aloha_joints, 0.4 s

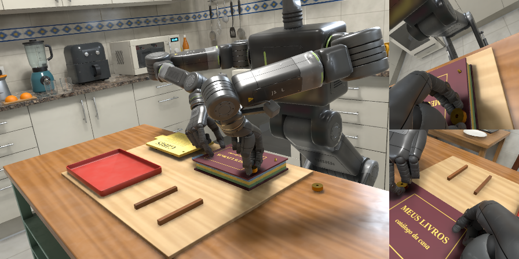R joints 95 42 -101 123 -130 46 -89, 430 -5 56, -13 46 -88, 96 27 0, 33, tips 16 14 124, 15 80 126, 6 44 74, -10 40 67, -22 39 60. L joints 101 27 -106 67 131 -100 -123, 479 169 59, 0 1 -100, 95 33 0, 17, tips 14 -30 124, 24 -63 125, 7 -62 125, -10 -40 61, -21 -40 56. Torso joints 241. Base. Camera 1057 673 395, -61 -74 -29, -75 66 -12
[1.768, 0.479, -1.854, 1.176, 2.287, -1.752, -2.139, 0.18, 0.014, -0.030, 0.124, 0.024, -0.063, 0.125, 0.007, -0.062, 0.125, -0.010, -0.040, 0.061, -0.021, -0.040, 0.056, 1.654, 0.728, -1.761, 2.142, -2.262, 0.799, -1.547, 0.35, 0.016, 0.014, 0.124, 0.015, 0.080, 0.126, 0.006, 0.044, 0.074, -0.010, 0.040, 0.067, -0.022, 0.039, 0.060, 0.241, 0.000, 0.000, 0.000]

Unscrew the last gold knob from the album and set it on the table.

[1.824, 0.757, -1.891, 1.475, 2.355, -1.217, -1.415, 0.02, 0.017, -0.045, 0.120, 0.023, -0.055, 0.123, 0.006, -0.056, 0.123, -0.010, -0.040, 0.058, -0.021, -0.041, 0.052, 1.647, 0.727, -1.763, 2.145, -2.279, 0.801, -1.541, 0.36, 0.012, 0.013, 0.124, 0.015, 0.080, 0.125, 0.006, 0.044, 0.075, -0.010, 0.040, 0.067, -0.021, 0.039, 0.060, 0.239, 0.000, 0.000, 0.000]
